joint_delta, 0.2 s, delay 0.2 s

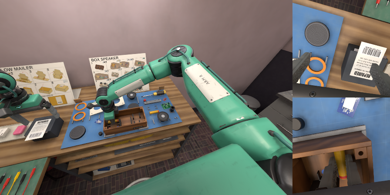R joints 99 7 -115 94 97 -65 -2, 532 57 34, 1 2 -100, 100 -8 1, 16. L joints 92 63 -85 110 -87 96 -133, 538 344 181, -1 0 -100, 0 100 0, 110. Torso joints 582. Base. Camera 134 -23 577, 68 -23 -70, -31 -95 0

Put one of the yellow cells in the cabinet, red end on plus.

R500488494491503490502484 B500500500
